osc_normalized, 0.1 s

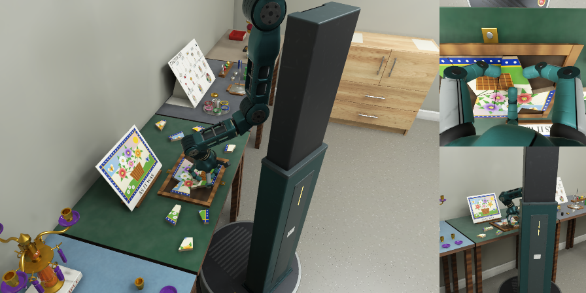R 191 132 25, -2 1 -100, 0 100 1, 40, tips 0 -31 138, 24 14 136, -23 13 136. Base. Camera -512 751 952, 56 -55 -62, -69 -72 2

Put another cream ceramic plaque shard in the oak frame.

[0.001, 0.001, -0.009, 0.000, 0.000, 0.000, 0.65, 0.000, 0.006, -0.006, -0.006, -0.006, -0.006, 0.006, 0.000, -0.006, 0.000, 0.000, 0.000]
